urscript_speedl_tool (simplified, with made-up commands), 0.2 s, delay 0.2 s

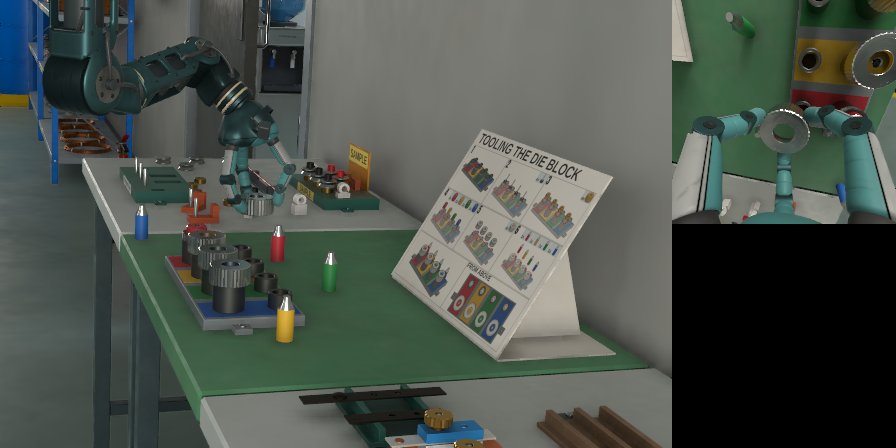R -107 376 1733, 17 98 -4, -97 18 14, 52, tips 0 -33 152, 30 17 152, -30 18 152. Base. Camera 1296, 1 23 97, 100 -6 0

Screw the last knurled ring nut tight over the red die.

speedl(in_tool([0.000, 0.000, 0.000, 0.00, 0.00, 0.00]), a=5)
rq_move(191)
set_thumb([0.000, 0.000, 0.000])
set_index([0.000, 0.000, 0.000])
set_middle([0.000, 0.000, 0.000])
set_base([-0.184, 0.000, -0.01])
